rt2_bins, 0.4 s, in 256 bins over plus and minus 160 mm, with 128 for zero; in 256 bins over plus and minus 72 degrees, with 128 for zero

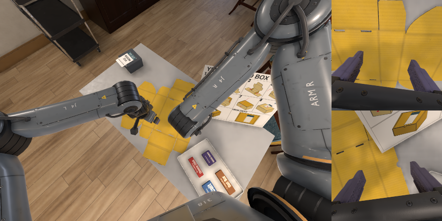R 346 -209 917, 26 -33 -91, -78 -62 0, 94. L 433 -10 905, 11 -14 -98, 79 62 0, 94. Base. Head -20 69. Camera 212 -19 1518, 34 -13 -93, -35 -94 0

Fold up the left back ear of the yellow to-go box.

0 128 128 123 128 128 128 0 128 128 123 128 128 128 0 128 128 128 128 128
